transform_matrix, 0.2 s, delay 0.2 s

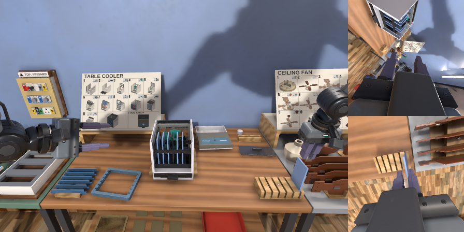R 105 -336 185, 14 -10 -99, -59 -81 0, 15. L 404 246 323, 14 -92 -35, 33 -29 90, 44. Base. Camera -100 330 608, 76 -48 -44, -55 -83 -3
right matrix: 0.798 -0.585 0.141 0.105 -0.577 -0.811 -0.099 -0.336 0.172 -0.002 -0.985 0.185; gripper: 0.015
left matrix: 0.934 0.326 0.144 0.404 0.245 -0.292 -0.925 0.246 -0.260 0.899 -0.352 0.323; gripper: 0.044
base: 0.000 0.000 0.000

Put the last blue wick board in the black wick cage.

right matrix: 0.799 -0.585 0.140 0.109 -0.576 -0.811 -0.099 -0.339 0.171 -0.001 -0.985 0.158
left matrix: 0.934 0.326 0.145 0.404 0.245 -0.292 -0.925 0.246 -0.260 0.899 -0.352 0.323
